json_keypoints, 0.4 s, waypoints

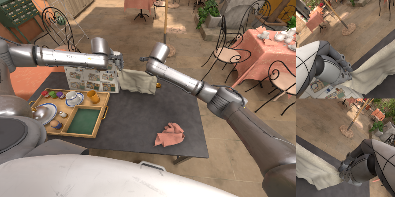R 698 112 1073, 0 0 -100, 99 10 0, 0, tips 18 45 133, 26 56 135, 6 54 134, -11 47 60. L 672 353 1074, 0 0 -100, -100 -2 0, 0, tips 18 -45 134, 27 -55 135, 7 -53 135, -12 -46 60. Base. Head 14 54. Camera 128 21 1578, 56 14 -82, 25 -97 0
{"right": {"points": [697.5, 112.3, 1192.9, 687.6, 110.9, 1072.9, 707.5, 113.0, 1072.9], "thumb": [17.7, 45.2, 133.1], "index": [26.4, 55.9, 135.3], "middle": [6.1, 53.8, 134.4], "ring": [-10.7, 46.7, 60.1]}, "left": {"points": [671.5, 353.4, 1193.6, 661.7, 352.8, 1073.6, 681.7, 353.2, 1073.6], "thumb": [17.5, -44.5, 134.5], "index": [27.0, -55.0, 135.2], "middle": [6.7, -52.6, 134.7], "ring": [-11.5, -46.2, 60.1]}, "base": [0.0, 0.0, 0.000], "head": [0.251, 0.949]}

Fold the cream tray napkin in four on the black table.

{"right": {"points": [654.5, 107.4, 1172.0, 644.3, 105.8, 1052.0, 664.2, 107.9, 1052.0], "thumb": [19.9, 63.7, 124.8], "index": [23.1, 45.5, 131.0], "middle": [5.6, 44.7, 129.4], "ring": [-10.7, 46.0, 60.6]}, "left": {"points": [628.6, 349.9, 1173.2, 618.6, 349.1, 1053.2, 638.6, 349.6, 1053.2], "thumb": [22.6, -83.4, 113.2], "index": [20.0, -36.7, 126.5], "middle": [4.9, -35.0, 123.5]}, "base": [0.0, -0.2, 0.000]}
